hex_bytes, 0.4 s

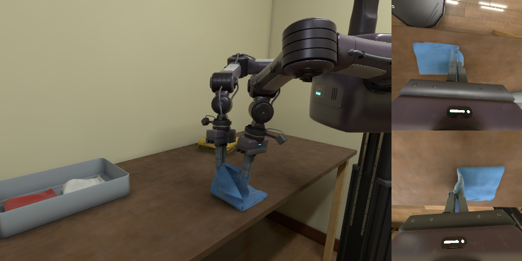R 95 336 855, 0 99 -16, 72 11 69, 8. L 170 337 778, -16 99 0, -72 -11 -69, 2. Base. Camera 1271, 0 25 97, 100 -2 0

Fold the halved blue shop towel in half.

8017F080C800800800F0A8048027FD800800800FFF800800800
